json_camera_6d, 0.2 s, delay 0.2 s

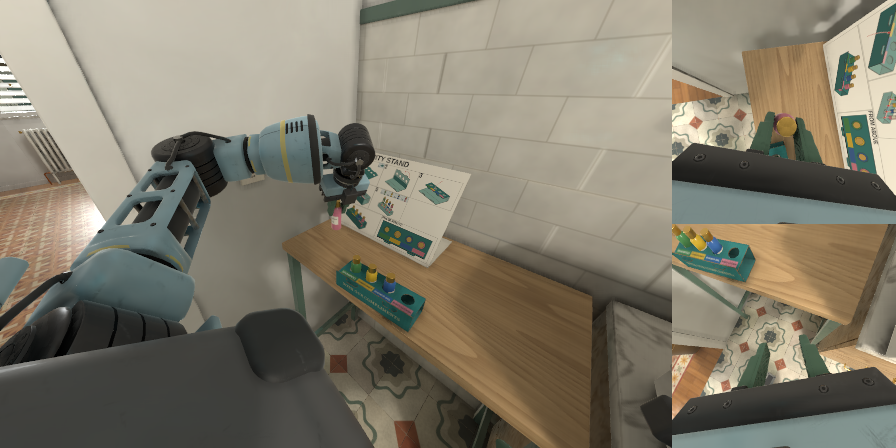R 216 261 246, 9 39 92, 98 10 -14, 42. L 2 -40 624, -18 55 81, 92 -20 34, 27. Base. Head 55 32. Camera 481, 0 -85 -53
{"right": {"position": [0.216, 0.261, 0.246], "rotation": [0.148, -0.917, 0.371, 0.985, 0.103, -0.140], "gripper": 0.042}, "left": {"position": [0.002, -0.040, 0.624], "rotation": [-0.352, -0.808, 0.473, 0.919, -0.202, 0.340], "gripper": 0.027}, "base": [0.000, 0.000, 0.000], "head": [0.953, 0.553]}

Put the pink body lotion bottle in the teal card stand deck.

{"right": {"position": [0.216, 0.260, 0.245], "rotation": [0.148, -0.917, 0.370, 0.985, 0.102, -0.140], "gripper": 0.042}, "left": {"position": [0.081, 0.009, 0.548], "rotation": [-0.233, -0.828, 0.511, 0.965, -0.130, 0.228], "gripper": 0.021}, "base": [0.000, 0.000, 0.000], "head": [0.950, 0.553]}
